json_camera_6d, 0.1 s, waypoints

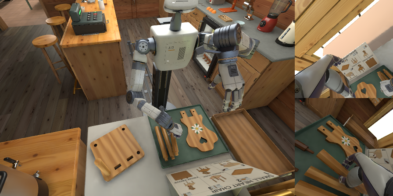R 163 237 908, -12 69 71, 98 -3 19, 26, tips 14 30 124, 22 72 126, 3 70 125, -10 41 66, -21 40 59. L 279 -1 548, 0 65 76, -23 -74 64, 96, tips 15 12 123, 21 -106 124, 4 -106 125, -13 -107 122, -28 -104 102. Base. Camera 916, -1 -65 -76
{"right": {"position": [0.163, 0.237, 0.908], "rotation": [-0.151, -0.719, 0.678, 0.981, -0.026, 0.190], "gripper": 0.026, "thumb": [0.014, 0.030, 0.124], "index": [0.022, 0.072, 0.126], "middle": [0.003, 0.070, 0.125], "ring": [-0.010, 0.041, 0.066], "little": [-0.021, 0.040, 0.059]}, "left": {"position": [0.279, -0.001, 0.548], "rotation": [-0.974, 0.173, -0.146, -0.226, -0.737, 0.637], "gripper": 0.096, "thumb": [0.015, 0.012, 0.123], "index": [0.021, -0.106, 0.124], "middle": [0.004, -0.106, 0.125], "ring": [-0.013, -0.107, 0.122], "little": [-0.028, -0.104, 0.102]}, "base": [0.000, 0.000, 0.000]}

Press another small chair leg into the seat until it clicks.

{"right": {"position": [0.133, 0.225, 0.895], "rotation": [-0.040, -0.748, 0.662, 0.999, -0.015, 0.044], "gripper": 0.012, "thumb": [0.014, 0.038, 0.122], "index": [0.022, 0.069, 0.126], "middle": [0.004, 0.064, 0.123], "ring": [-0.010, 0.041, 0.065], "little": [-0.022, 0.039, 0.058]}, "left": {"position": [0.278, -0.002, 0.548], "rotation": [-0.974, 0.173, -0.145, -0.226, -0.736, 0.638], "gripper": 0.096, "thumb": [0.015, 0.012, 0.123], "index": [0.021, -0.106, 0.124], "middle": [0.004, -0.106, 0.125], "ring": [-0.013, -0.107, 0.122], "little": [-0.028, -0.104, 0.102]}, "base": [-0.001, 0.000, 0.000]}
